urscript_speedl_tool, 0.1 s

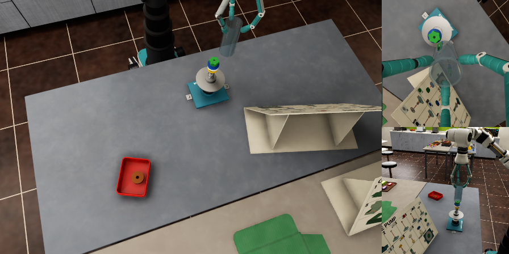R 147 606 560, 1 100 0, 81 -1 58, 45, tips 0 -28 199, 25 15 199, -24 14 199. Base. Camera 1791, 4 93 37, 100 -4 0

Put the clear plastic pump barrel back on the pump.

speedl(in_tool([0.017, -0.076, 0.079, 0.00, 0.00, 0.00]), a=5)
rq_move(212)
set_thumb([0.000, 0.000, 0.000])
set_index([0.000, 0.000, 0.000])
set_middle([0.000, 0.000, 0.000])
set_base([0.000, 0.000, 0.00])
